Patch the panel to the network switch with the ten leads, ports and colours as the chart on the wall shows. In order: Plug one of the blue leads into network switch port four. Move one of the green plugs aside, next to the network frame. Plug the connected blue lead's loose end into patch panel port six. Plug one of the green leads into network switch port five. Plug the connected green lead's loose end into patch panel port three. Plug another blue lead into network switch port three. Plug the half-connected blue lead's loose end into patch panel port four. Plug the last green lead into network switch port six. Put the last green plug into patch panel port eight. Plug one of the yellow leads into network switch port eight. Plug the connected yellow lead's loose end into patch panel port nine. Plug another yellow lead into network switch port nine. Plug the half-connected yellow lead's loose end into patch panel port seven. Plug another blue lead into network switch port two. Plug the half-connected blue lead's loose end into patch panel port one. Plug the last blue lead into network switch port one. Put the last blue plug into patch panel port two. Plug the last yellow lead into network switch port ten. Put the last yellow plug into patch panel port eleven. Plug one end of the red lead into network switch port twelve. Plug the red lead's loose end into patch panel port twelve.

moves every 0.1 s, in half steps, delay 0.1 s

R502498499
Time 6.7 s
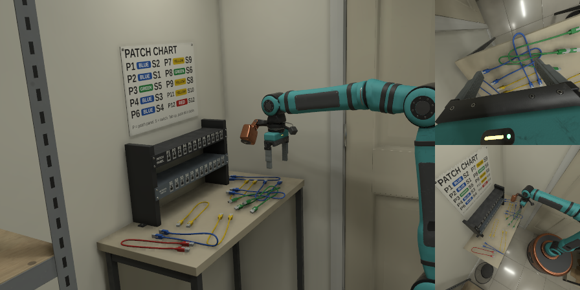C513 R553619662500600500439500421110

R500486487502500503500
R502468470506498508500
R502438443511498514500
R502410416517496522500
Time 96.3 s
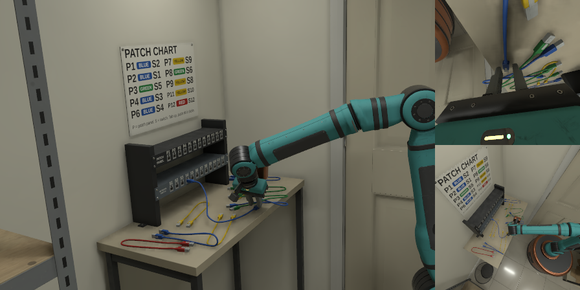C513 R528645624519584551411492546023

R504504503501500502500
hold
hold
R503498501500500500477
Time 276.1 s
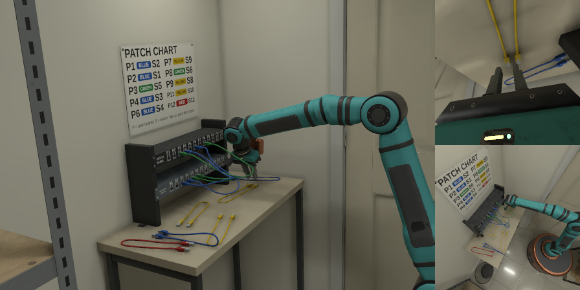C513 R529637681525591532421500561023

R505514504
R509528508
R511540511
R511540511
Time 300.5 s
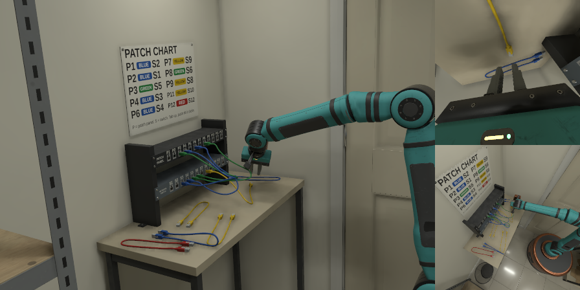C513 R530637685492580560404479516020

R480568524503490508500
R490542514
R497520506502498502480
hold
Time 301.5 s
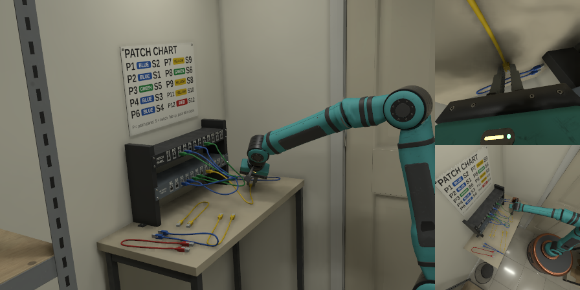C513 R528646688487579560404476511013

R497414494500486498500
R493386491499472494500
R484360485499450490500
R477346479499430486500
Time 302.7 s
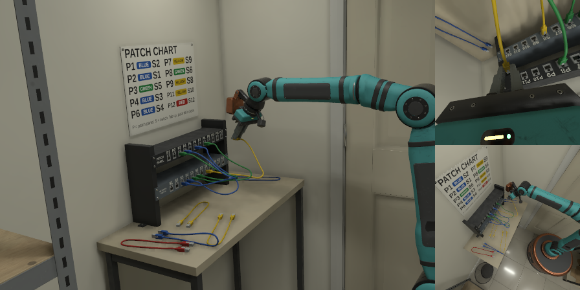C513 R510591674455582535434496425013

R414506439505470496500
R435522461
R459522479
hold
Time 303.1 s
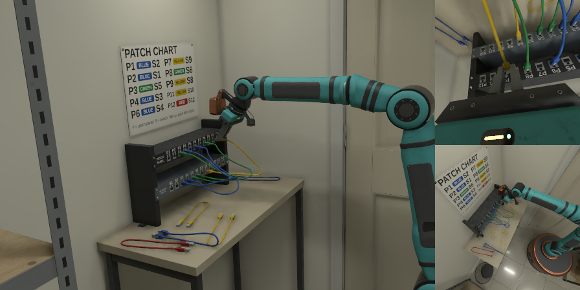C513 R497592665452583530447500415013

hold
hold
R502500499
hold
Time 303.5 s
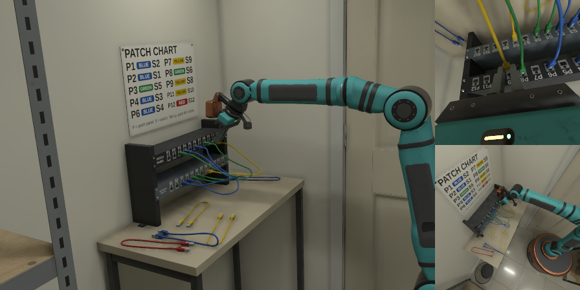C513 R495593665452582530448500415013

hold
hold
R500496500499498503500
R495494503500500507500
R493494507501500509500
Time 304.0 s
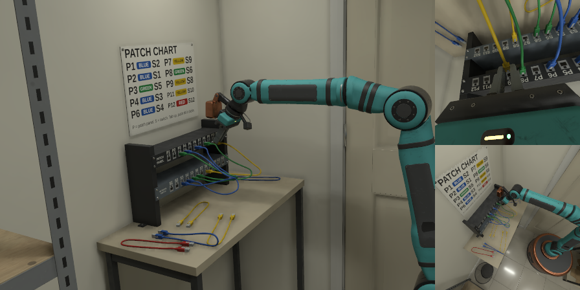C513 R495593665451582529448499415013

R491494508
R491496505500500504500
R490496506
R490496506
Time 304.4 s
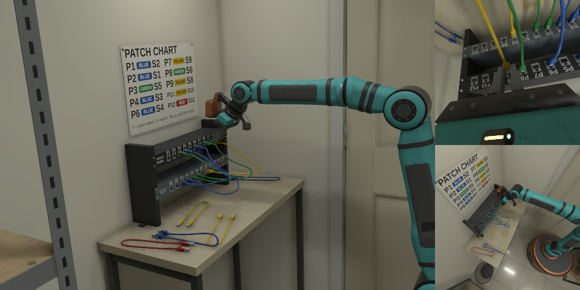C513 R494593666448580530448498415013

R488496507
R488498507
hold
hold
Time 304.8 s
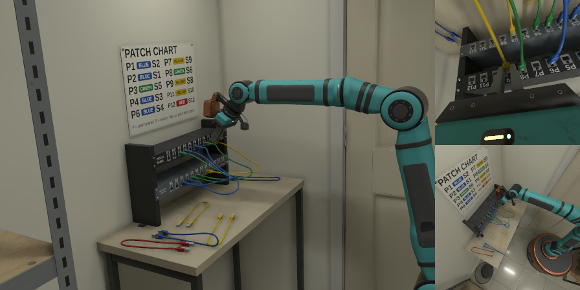C513 R492593667449581529448498415013

hold
R493498504
R488498507
R485498509
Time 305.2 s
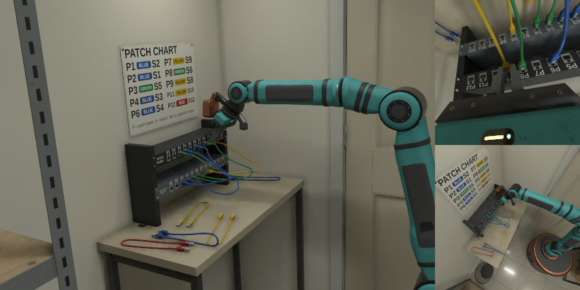C513 R491593667449581529448498415013

R483498510
hold
hold
R495498503
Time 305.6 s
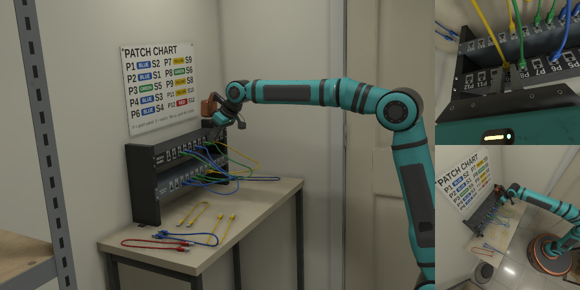C513 R490593668450581529448498415013

R500498500
R503498498
R505498497
hold
R505498497
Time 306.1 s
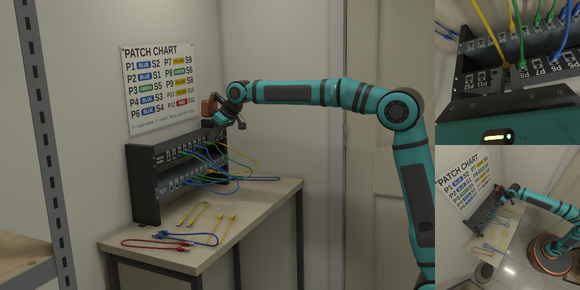C513 R490593668448580529448498415013

hold
hold
R505498497500500500510
hold
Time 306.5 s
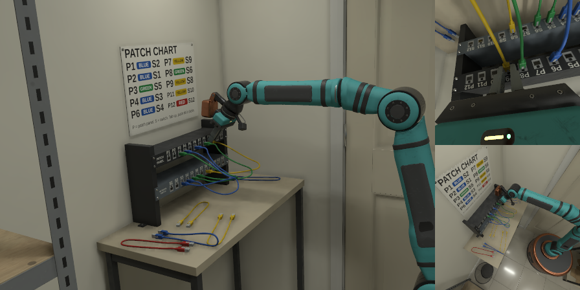C513 R490593668448580530448498415013

hold
hold
R509488495
R522470489
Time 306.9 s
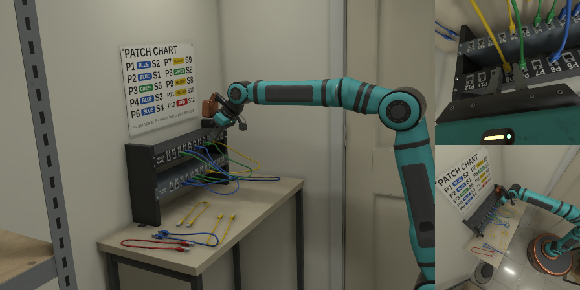C513 R491593668448580530448498415023

R535452469
R548440440499500498500
R554444404498500497500
R554458371499500494500
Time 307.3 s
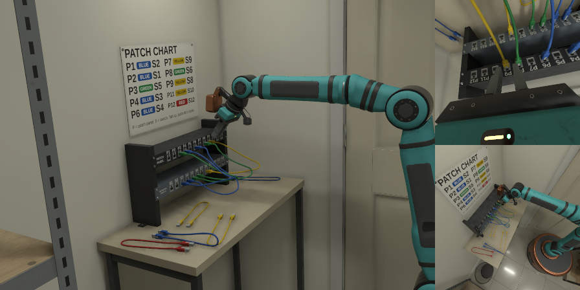C513 R496585660448580529448498415023

R552472348
R550480338499498494500
R550484333497498495500
R550486333496500493500
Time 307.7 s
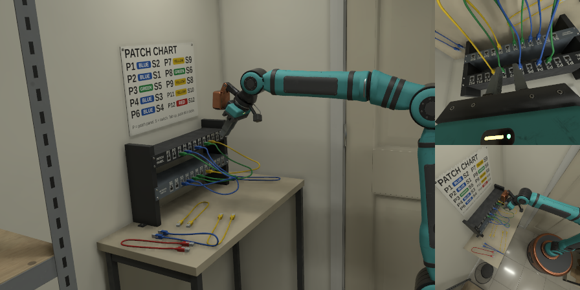C513 R504581636451582529448499415023

R550486332496500493500
R551486331496500493500
R551486335
R548486341497500495500
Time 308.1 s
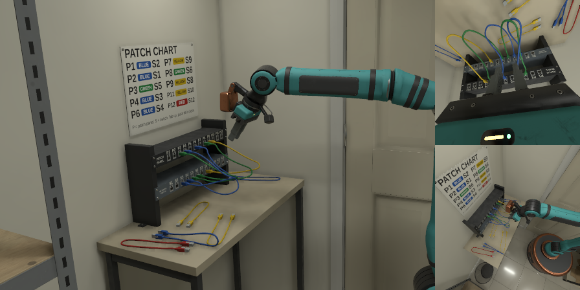C513 R512579609453584528448499415023

R542488362497500495500
R532490389497498495500
R524492424
R513496457
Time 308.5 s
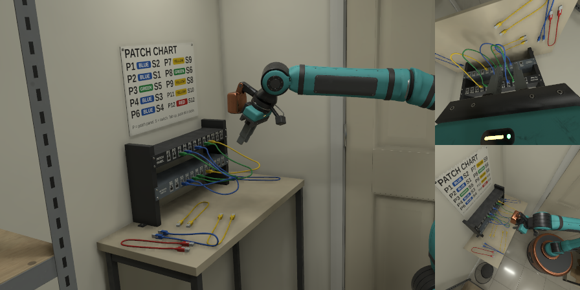C513 R517578590455585527448500415023

R507498481499500498500
R503498493
hold
hold
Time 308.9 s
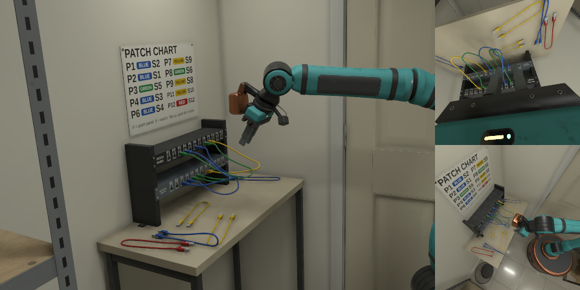C513 R518578588456586527448500415023

hold
R506518499502516503500
R509542499505534509500
R512574497510558512500
R517598496516576516500
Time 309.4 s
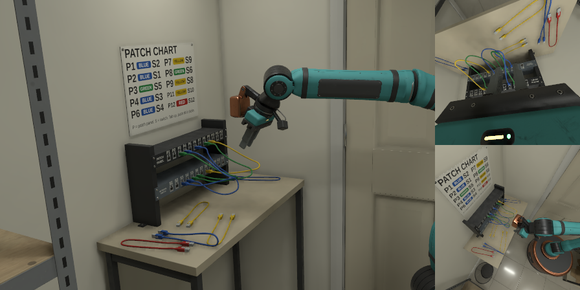C513 R519583588458584535436500423023

R519616495521590516500
R521626495524598515500
R520632497528602513500
R516632500529604509500
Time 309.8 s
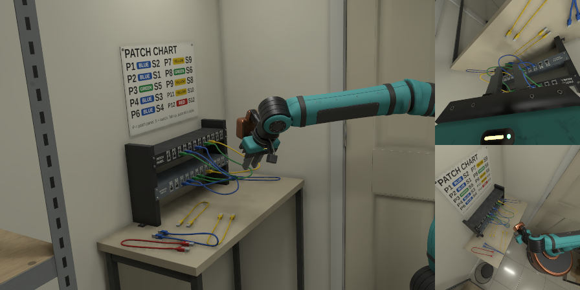C513 R521603588476576561407500464023

R489626517530598505500
R452612536529590501500
R410584560522566498500
R378554577514542498500
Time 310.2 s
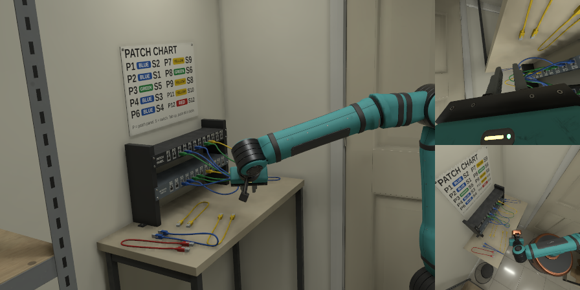C513 R516621592509565575401500512023

R373542583
R383546577
R419558555
R456564532
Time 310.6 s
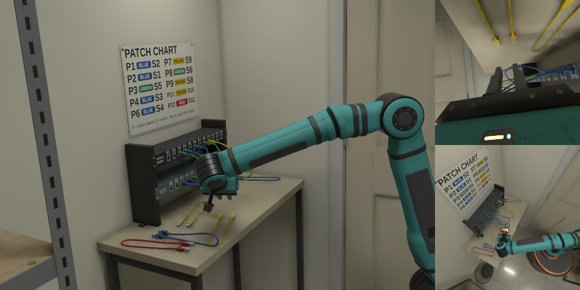C513 R497629603516563576402500521023

R482550512
hold
hold
hold
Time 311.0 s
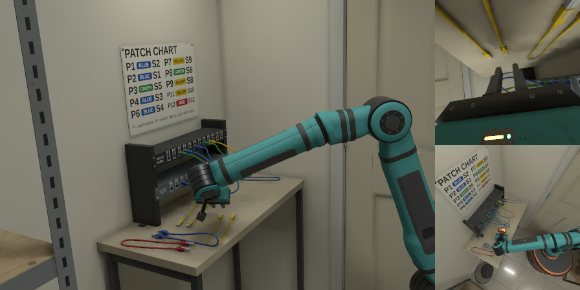C513 R495635605516563576402500521023

hold
hold
R504522509496500501500
R506544517
R507558523496500501500
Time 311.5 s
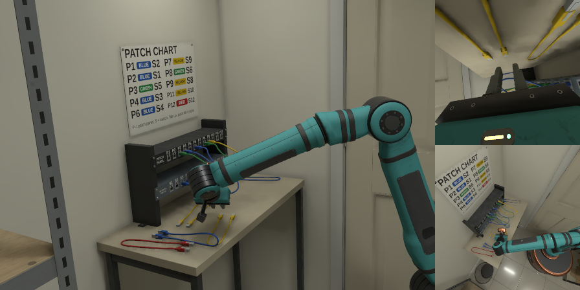C513 R495637605516563576402500520023

R506554521
R505538515498500500500
hold
hold
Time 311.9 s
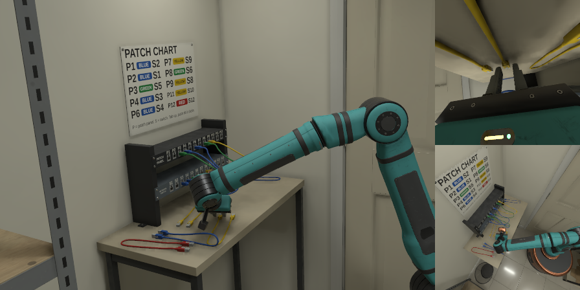C513 R495646609516564575402500521023

hold
R504498499500500500477
hold
hold
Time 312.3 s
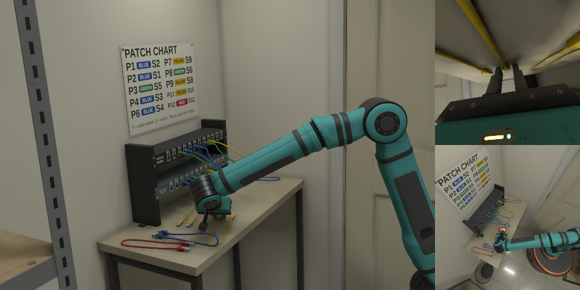C513 R495646609516565575402500521014

R502496500
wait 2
R493478487
R486456472
R477434458
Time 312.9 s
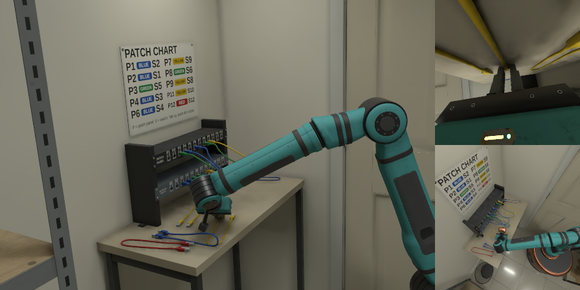C513 R495645608516564575402500521013

R474420452
R470402455498494502500
R469382461500486500500
R468354474500472500500
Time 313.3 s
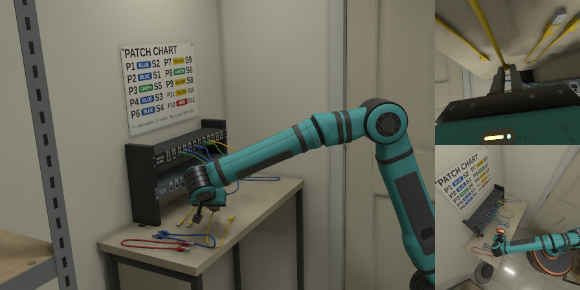C513 R490633601515565575402500519013

R469332485500456500500
R473318492500444502500
R479310492502438502500
R492306490502434502500
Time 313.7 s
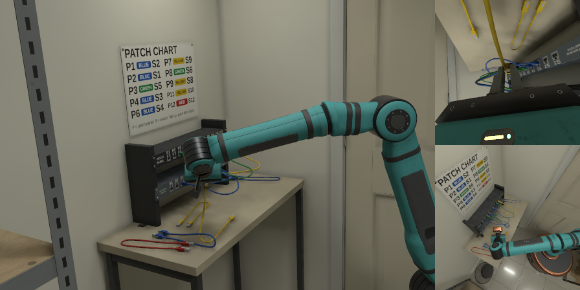C513 R485607598498565576400501497013

R503304488502430502500
R516306490502428502500
R528306495503428503500
R544316514503430503500
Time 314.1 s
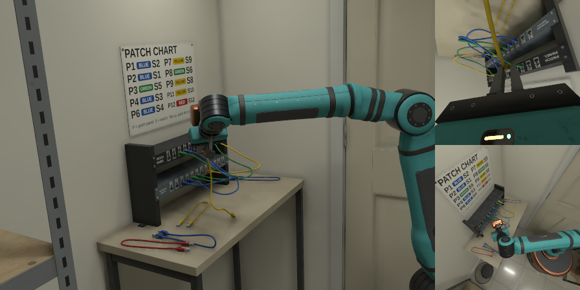C513 R485578596470565570408501461013

R560332542503434504500
R576362579501442503500
R588396610500452503500
R594430632500464503500
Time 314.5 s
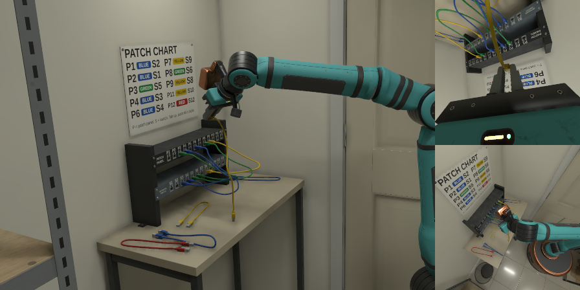C513 R494553603448564556427501432013

R597456644501474504500
R598472649503480503500
R597480651501482502500
R594480653501484502500
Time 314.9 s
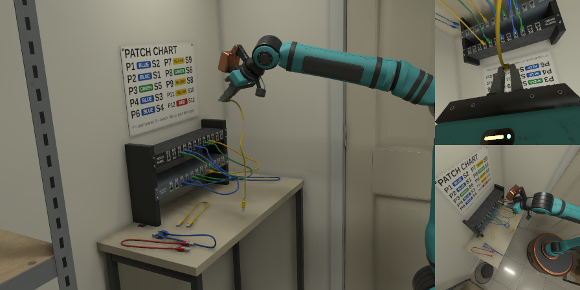C513 R508546626439563547438500421013

R589484656500484500500
R570488662501486502500
R550492667501490502500
R520500673503494501500
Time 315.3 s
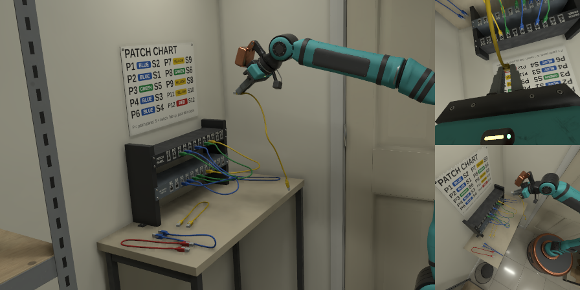C513 R520544650434563541446499416013

R494506674502496499500
R475510671
R466512662
R468510636
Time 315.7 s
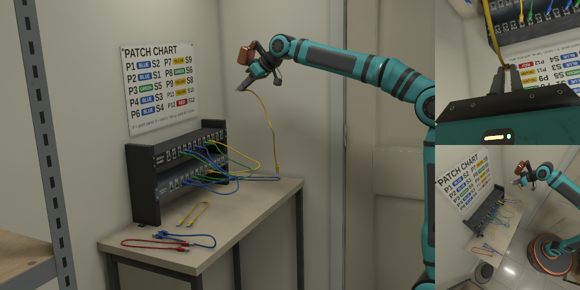C513 R519545677434563540448499414013

R476506603
R487502564
hold
hold
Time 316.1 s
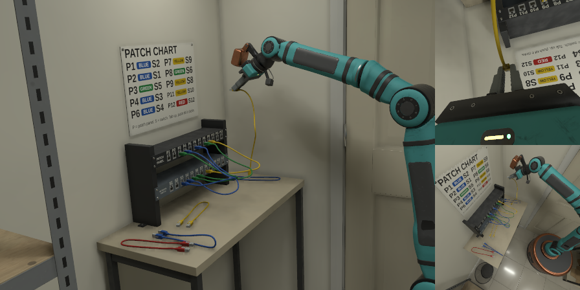C513 R516547694434563540448500415013

hold
R500498500
hold
hold
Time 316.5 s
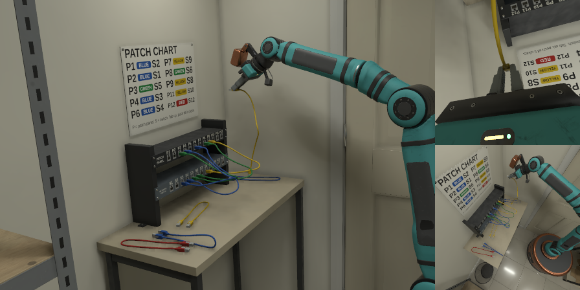C513 R515547695434563540448500415013

hold
R502496496
R501496495
hold
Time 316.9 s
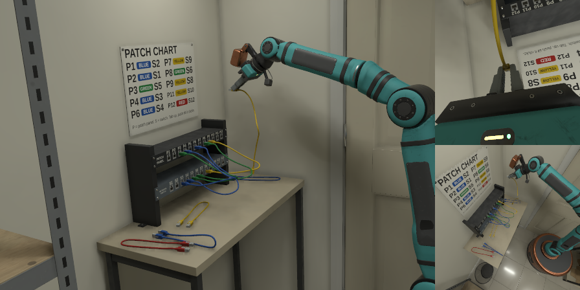C513 R515547695434563540448500415013

hold
R501498497
hold
hold
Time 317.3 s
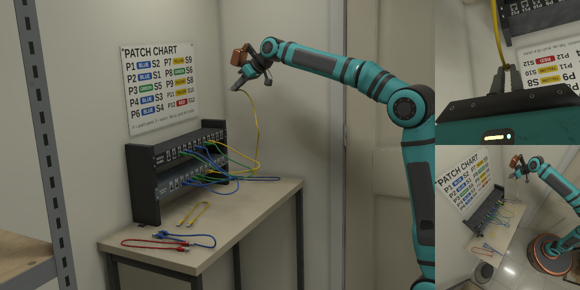C513 R515547694434563540448500415013

hold
hold
hold
hold
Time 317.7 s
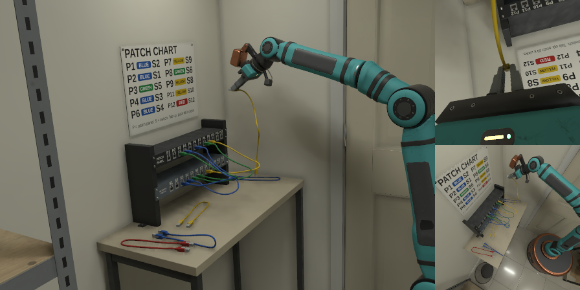C513 R515547694434563540448500415013

hold
hold
hold
hold
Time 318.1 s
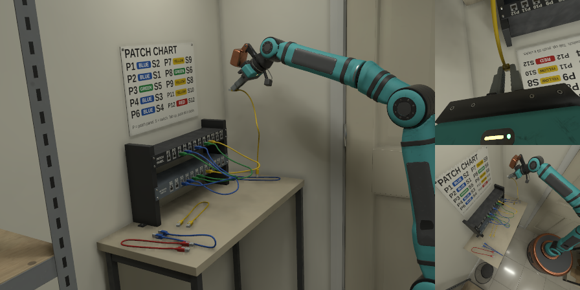C513 R515547694434563540448500415013

hold
hold
hold
hold
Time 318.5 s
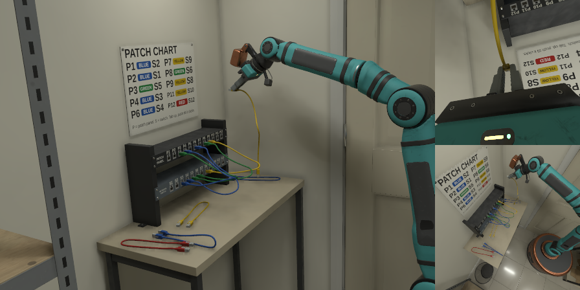C513 R515547694434563540448500415013

hold
hold
hold
hold
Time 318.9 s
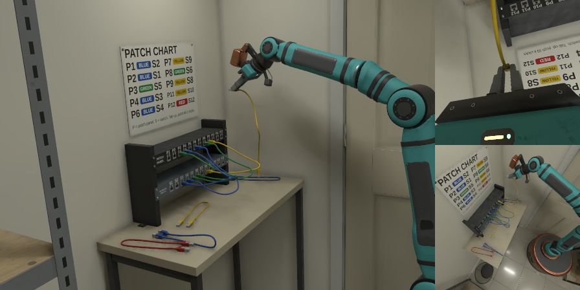C513 R515547694434563540448500415013

hold
hold
hold
E488500
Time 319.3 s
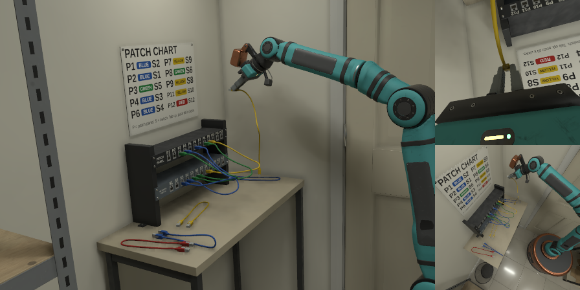C513 R515547694434563540448500415013

E462500
E428500
E398500
E382500
